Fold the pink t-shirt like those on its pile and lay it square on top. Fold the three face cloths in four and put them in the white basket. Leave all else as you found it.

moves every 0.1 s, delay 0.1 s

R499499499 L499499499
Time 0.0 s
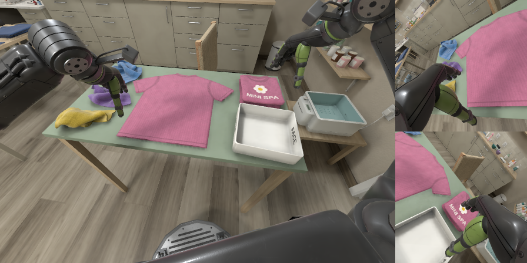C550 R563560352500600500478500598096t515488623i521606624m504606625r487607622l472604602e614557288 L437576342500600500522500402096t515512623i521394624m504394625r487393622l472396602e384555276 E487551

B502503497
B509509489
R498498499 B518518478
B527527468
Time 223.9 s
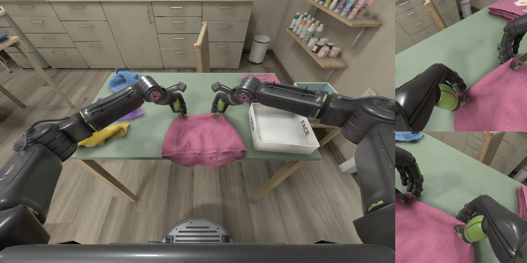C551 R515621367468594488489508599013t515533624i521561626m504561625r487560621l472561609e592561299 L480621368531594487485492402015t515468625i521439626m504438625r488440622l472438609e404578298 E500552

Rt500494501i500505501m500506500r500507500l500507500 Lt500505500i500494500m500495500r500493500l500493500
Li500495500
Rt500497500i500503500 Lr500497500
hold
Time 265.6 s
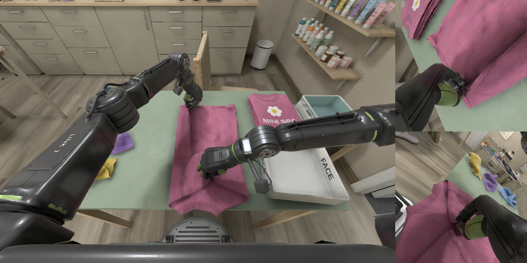C551 R506622295491600501400491502000t515547621i520558626m504556625r487551622l472553610e605550290 L486622382465592518407464502000t519454622i525441626m505449624r487451622l472449609e447562312 E500552

R501502499
L499499498500500498500
L499499498
hold
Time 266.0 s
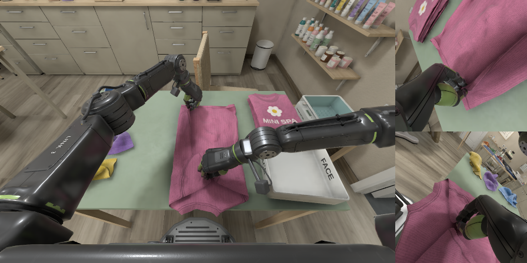C551 R507623295491600501400491502000t515547621i520558626m504556625r487551622l472553610e605550289 L487623382470594518405469502000t519454622i525441626m505449624r487451622l472449609e444564312 E500552

hold
hold
hold
R498499499 L498498499
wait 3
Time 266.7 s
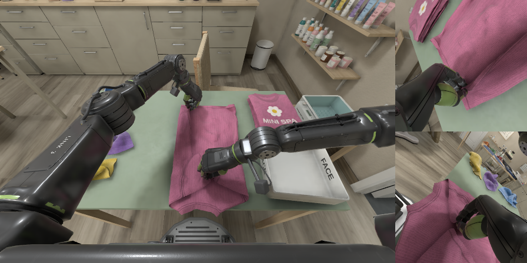C551 R506623295491600501400491502000t515547621i520558626m504556625r487551622l472553610e605550289 L487623382470594518405469502000t519454622i525441626m505449624r487451622l472449609e444564312 E500552

R500499498t503519491i500482493m501492497r500501500l500501500 L500499498500500498500t500477488i495520492m500505497r500499500l500499500
R501499498t502506497i501491496m501498498r500505500l500505500 L500499498500500496500t498491495i496511495m500499499r500495500l499495500
R501499498499500500500t500490502i501501499m500505500r500511500l500507500 L500499499500500495500t496510501i496499498m499490501r500490500l499490500
R500498498t500485503i501504499m500506500l499510500 L500498499500500494500t496513502i497499499m499491501r500493500l500492500
R500498499t499479504i500509500m500511501r500508500l500508500 L500499499500500493500t496521502i497492499m500485501r501491500l501488500
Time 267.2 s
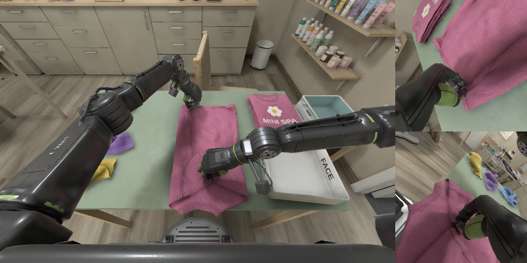C551 R507623295491600500400491502000t516545621i521559625m504557624r487556622l472557610e605550289 L487623382475595518404474502000t518455622i523441626m504446624r487447622l472445609e442565311 E500552

R500498499t500486503i500507501m500506501r500506500l501507500 L501499499500500493500t498514502i499494501m500493501r500492500l500492500
R499498499t500493501i500505501m500505501r500506500l501507500 L501499498500500494500i500494500m500494500r500491500l500492500
R499497499t500499500m500501500r500504500 L500498498500500495500t500502500l500496500
Lm500499500
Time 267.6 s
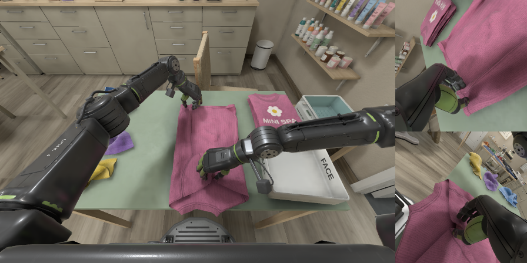C551 R507623295491600500400491502024t515526625i521566626m504566626r487565622l473566610e606550289 L488623382484597518401483502025t514474625i521435626m504434625r488436622l472433609e439567311 E500552

L500499499
hold
hold
R499494499 L503499498500500499500
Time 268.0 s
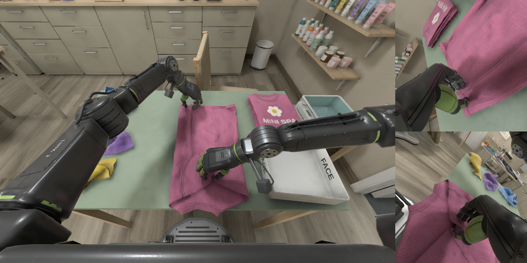C551 R507622295491600500400491502025t515527625i521567626m504567625r487567622l473569610e606550289 L488623382486597518401486502026t515473624i521433625m504433625r488433622l472431609e439567311 E500552

R500487499500500499500t500499500i500501500m500501500r500501500l500501500 L508498498500500498500
R501480500501500498500 L513498498500500497500
R502477501501500498500 L516498498501500495500
R503479501500500498500 L514498498501500495500
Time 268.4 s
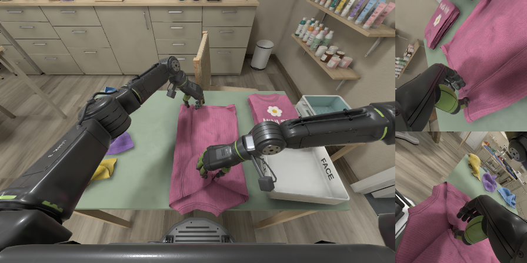C551 R508617295493600500400493502026t515526625i521567626m504567625r487568622l473570610e606546288 L492623382489598517401488502026t515474624i521433625m504433625r488433622l472431609e441568311 E500552

R504483503500500498500 L510498498500500495500r500499500l500499500
R505486506501500498500 L505497498500500496500
R506487510502500498500 L501495498500499497500i500499500e495497501
R507488513e503492495 L499491497
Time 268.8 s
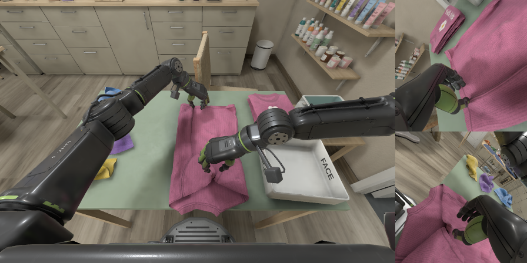C551 R510610297496600501400496502026t515526625i521568626m504568625r487568622l473570610e608542286 L497623382496598518400495502026t515474624i521433625m504433625r487432622l472431609e442569311 E500552

R509489516501500499500m500501500r500501500 L499488496500499498500t500501500m500499500l500499500
R510491519502500498500 L500485495500499498500
R511492522502500498500 L499482494500499498500r500499500
R513493526 L499479493500499498500
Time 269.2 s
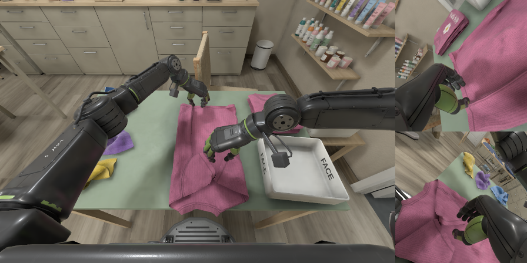C551 R514606303497600503400497502026t515526625i521568626m504568625r487569622l473570610e610539284 L497619381498598518400498501027t515474624i521432625m504432625r487432622l472430609e437567311 E500552

R513495527501500498500 L499479493500499498500
R511497522 L499482495
R507499515501500499500 L499487496
R503499508 L499493497
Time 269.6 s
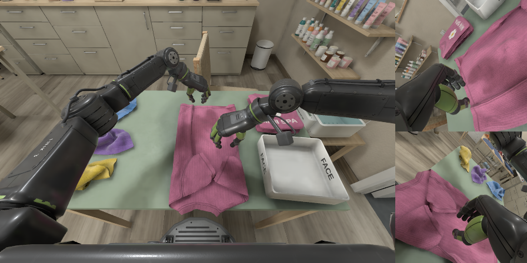C551 R520603316500600505400500502027t515526625i521568626m504569625r487569622l473570610e611541283 L498610379500598518400500500027t515474624i521432625m504432625r487431622l472430609e432565311 E500552

R501499502 L499496498
hold
hold
R501499503501500500500 L498498492
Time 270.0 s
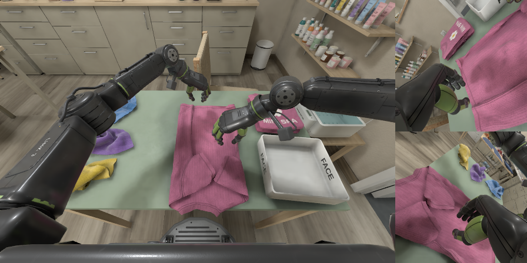C551 R521603318500600505400500502027t515526625i521568626m504569625r487569622l473570610e611541282 L498608378500598518400500500027t515474624i521432625m504432625r487431622l472430609e431564311 E500552

R504499507 L496497484499500499500i500499500
R508499512501501500500e499499500 L494495476498499499500
R510498517 L493494469497499500500
R512498521502501499500 L493494463497500500500
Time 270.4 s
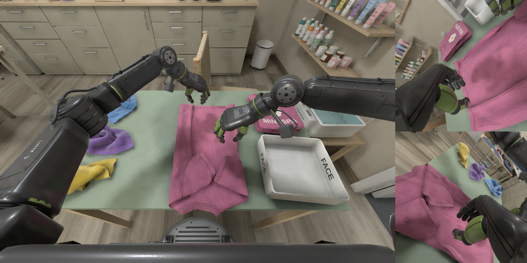C551 R523603320500600506400500502027t515526625i521568626m504569625r487569622l473570610e611541282 L496607374501599517400501499028t515474624i521432625m504432625r487431622l472430609e424566310 E500552

R514499524 L494493459497500500500t500501500m500499500l500499500e471499491
R513499525502501500500 L496493458497500500500
R512499525 L497494459496500500500
R511500524502501500500 L497496460496500500500
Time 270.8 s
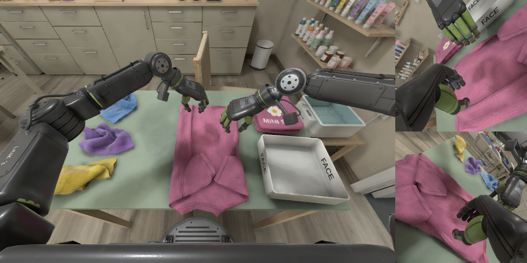C551 R529603330500600508400500504027t515526625i521568626m504569625r487569622l473570610e611542283 L494605358500599513400500498028t515475624i521431625m504431625r487431622l472429609e412566306 E500552

R510499525 L498497461497500500500
R508499525502501499500 L499498461497500499500
R507499525503501499500e491501510 L500498462496501499500r500499500
R505499526e490500510 L503499463497501500500
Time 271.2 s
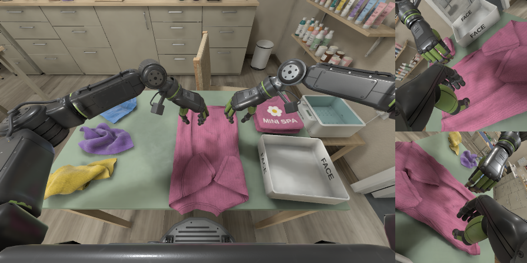C551 R534603343500599510400500505027t515526625i521568626m504569625r487569622l473570610e609545285 L493603338501600508400501498029t515475624i521431625m504431625r487431622l472429609e403567302 E500552

R504499526502500500500e488502512 L507500462498501500500
R503501526502499500500e487504512 L511501462498501500500
R503501526 L515501464498501500500i500499500l501499500
R502503526502499499500 L519503464498501500500e509500505
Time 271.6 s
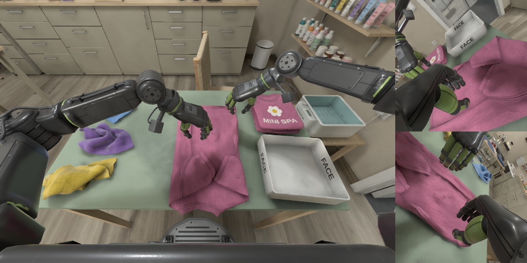C551 R536603355500599513400500505027t515526625i521568626m504569625r487569622l473570610e604545290 L496603322501600505400501500029t515475624i521431625m504431625r487430622l472429609e401568300 E500552

R502504527 L522503464498501500500l500499500
R502505527502499500500 L525503465498501500500
R502507526502499500500 L527505466498501500500t500501500m500499500r500499500
R501505524 L526505469
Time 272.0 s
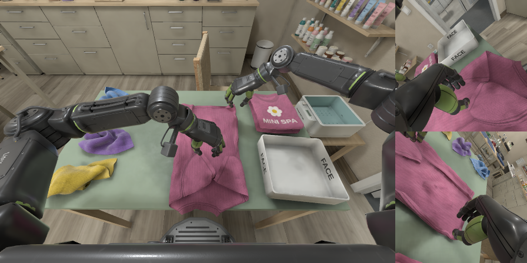C551 R537606367500599515400500503027t515526625i521568626m504569625r487569622l473570610e596549297 L505606307501600502400501501030t515475624i521431625m504431625r487430622l472428609e407569303 E500552

R500505520502500499500 L524504473499501500500
R499503515 L518503479
R500502510 L513502485499500500500
R499500505501499500500 L506501492
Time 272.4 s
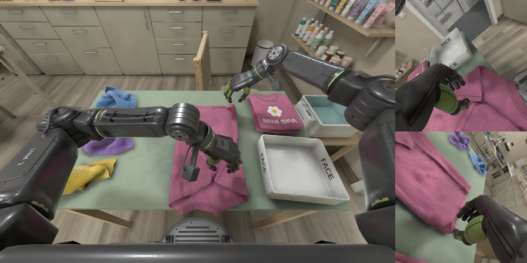C551 R538608377501599517400500503027t515526625i521568626m504569625r487569622l473570610e588552302 L516608295500600501400500502031t514476624i521431625m504430625r487429622l472428609e417572306 E500552

R499499501
hold
hold
hold
hold
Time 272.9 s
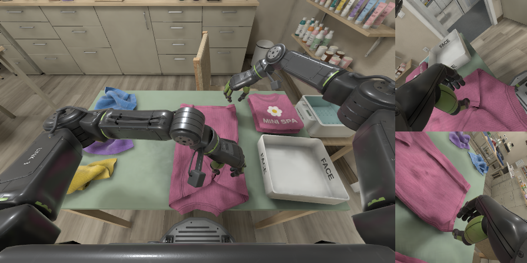C551 R538609378500598518400500502027t515526625i521568626m504569625r487569622l473570610e587553303 L517608293500600500400500502031t514476624i521431625m504430625r487429622l472428609e420572307 E500552

R500498499 L499499500
hold
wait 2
R499509500 L500509499
R500519500 L500519499
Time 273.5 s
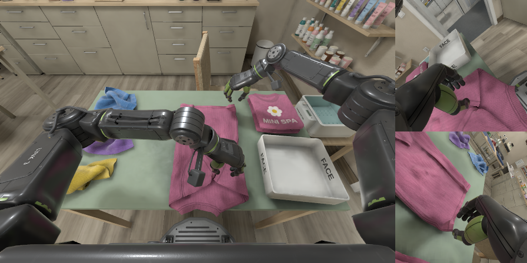C551 R538609378500598518400500502027t515526625i521568626m504569625r487569622l473570610e587553302 L517608294500600500400500502031t514476624i521431625m504430625r487429622l472428609e419572307 E500552

R500524500 L500524498500501500500
R501523501e492510504 L500523498
R500523500 L500523498
R500520500500501500500 L500521498
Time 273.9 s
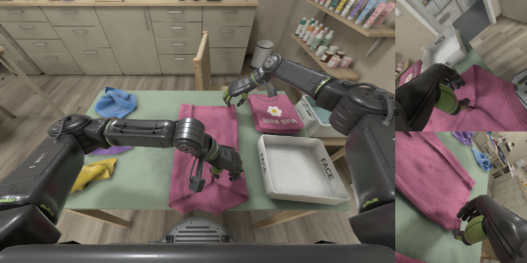C551 R538618379500598517400500502027t515526625i521568626m504569625r487569622l473570610e585557303 L518618293500600500400500503031t514476624i521431625m504430625r487429622l472428609e419578305 E500552

R500513499 L500512499
L499504499
hold
R499498499
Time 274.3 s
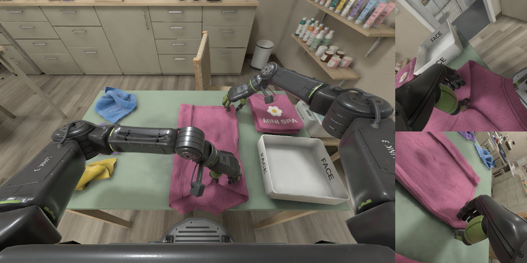C551 R539625379500598517400500503027t515526625i521568626m504569625r487569622l473570610e583561303 L518624293500600500400500503031t514476624i521431625m504430625r487429622l472428609e419581303 E500552

hold
R499499499 L500500499
R499500499 L500501499
R499501499 L499501499
R499501499 L499501499
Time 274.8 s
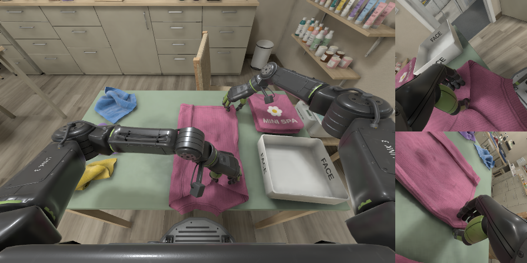C551 R539625380500598517400500503027t515526625i521568626m504569625r487569622l473570610e583561304 L518624293500600500400500502031t514476624i521431625m504430625r487429622l472428609e419582303 E500552

R500501499 L499501499
R500501499 L500502499
Ri500501500 L500502500
hold
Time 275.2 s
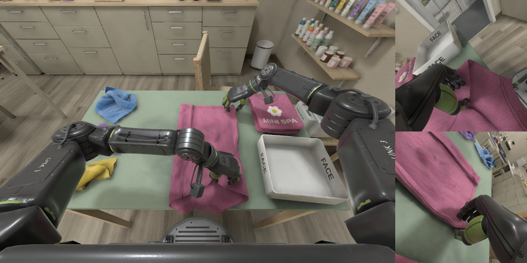C551 R539625380500598517400500503027t515526625i521568626m504569625r487569622l473570610e583561304 L518625293500600500400500502031t514476624i521431625m504430625r487429622l472428609e419582303 E500552

L499501499t501500500
R499501499i500501500
hold
Li499499500
R500501499i500502500
Rt500504500i500499500m500499500r500494500l500494500 Lt501497500i500501500m500501500r500506500l500506500
R499501499t501508498i500497499m500498499 L500501499t501488498i500506499m500503499
R498501499t500504499i500499500m500499500l500496500 Lt502478494i500512497m500506498
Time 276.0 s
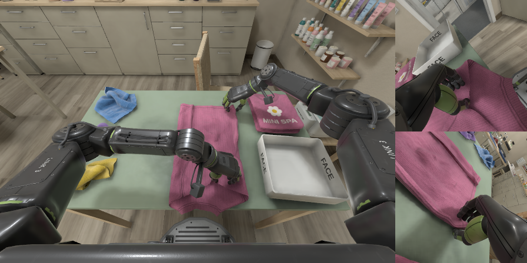C551 R539625380500598517400499503026t515526625i521568625m504568625r487568622l473569610e582561304 L518625293500600500400500503030t515476624i521431625m504430625r487430622l472429609e419582303 E500552

R498501499500500499500t501511497i500495499m500496499r500497500l500498500 L501501499t503469488i499517495m500509497r500503500l500503500
R498501499t502518494i500490498m500494499 L501501499t503475490i500514496m500509498r500503500l500503500
R498501499t503528488i499485495m500492497 Lt502485494i500510497r500504500l500503500
R498501499t502523489i499486495m500492497r500498500l500498500 L500501499t502486494i500512496m500506499r500504500l501503500
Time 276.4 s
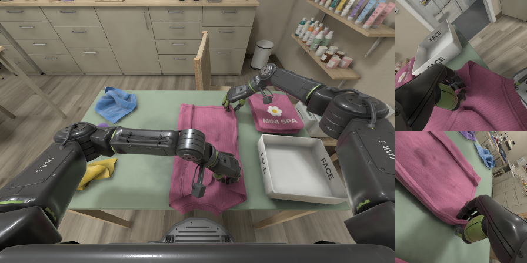C551 R538626380500598517400500503010t516538622i521563624m504564624r487562622l473564610e582561304 L519626293500600500400500503001t516455618i520440623m504438623r487436622l472435609e419583303 E500552

Rt502516492m500494498r500498500l500498500 L501501499t502485493i499513496m501506499r500504500l501504500
R498501499t502516492i500488496r500498500l500498500 Li499514496m501507499r500503500l500504500
Ri500487496m501496499r500498500l500498500 L500501499t502484492i499515495r500503500
R498501499t502517492i500486496m501495499r500498500l500498500 L500501499t502482492i499516495m500507498r500503500l500503500
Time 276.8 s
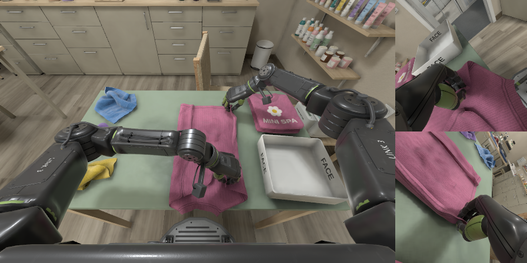C551 R537626380501598517400500503000t516546619i520560623m504559623r487560622l472562610e582562304 L519626293500600500400500503000t517455620i521440624m504441624r487441622l473439609e420583303 E500552

R497502499r500498500 L501501500t502481491i499516494r500503500
Rt502518491i500486495m500495498r500498500l500498500 Lm500507497l500502500
R498502499t502519491i499485495m500494498r500498500l500498500 L501502500t502480490i500517493m500508497r500502500l500502500
R498502499 Ll500502500
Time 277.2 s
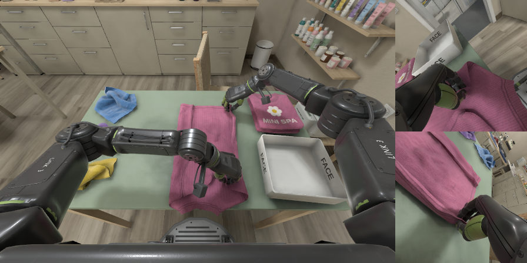C551 R537626380500598518400500503000t517545620i521560624m505558624r487558622l472560610e581562305 L520626294501600500400501503000t516455620i520441625m504442624r487444622l472442609e420583304 E500552

Rt502520490 L500501499
R499501499t502521490i500484494m500494498r500498500l500498500 Lt502479489i498518493r500501500l500501500
Lm501507497r500501500
Rm500493497 Ll500501500
Rt502521489i499482493r500499500l500499500 Lr500501500
Rt502522489r500499500 Lt502478489
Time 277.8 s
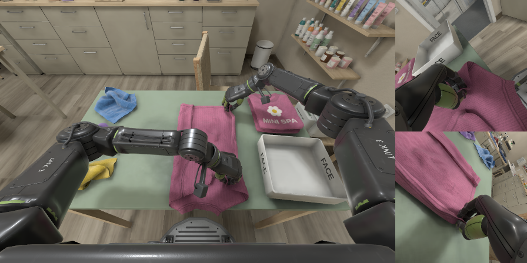C551 R536625380500598517400500503000t517546621i522560625m504556624r487555622l472557610e581562305 L520626293501600500400501503000t517455621i522441625m504444624r487447622l472445609e421583304 E500552

Rl500499500 Li498518493m500507497
hold
Rm501494497r500499500 Li498519493r500501500l500501500
L499501500m501508497
R497498498500500498500 L497498500t502477488
R494494498500499497500 L494494500i500520492r500501500l500501500
R493489499500499496500i498481493l500499500 L493490500t503476488
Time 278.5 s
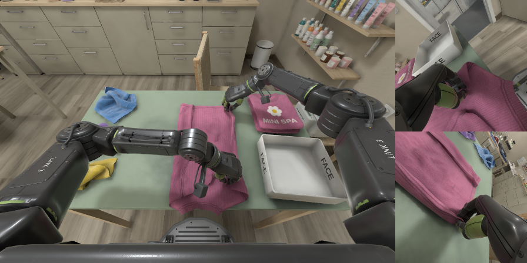C551 R536625380501598517400500503000t518547621i522561625m504556624r487553622l472556610e581561305 L520625293501600500400501503000t516455621i520441626m504445624r487448622l472446609e420582304 E500552

R492486499500500496500 L493488499m500508497r500501500
R492486499500500496500t502522488 L493487499
R492487499500500496500i500480493m500493498 L494488499500500501500i498521491r500501500l500501500
R495491500i500480492 L496492499t502476487m501508496r500501500
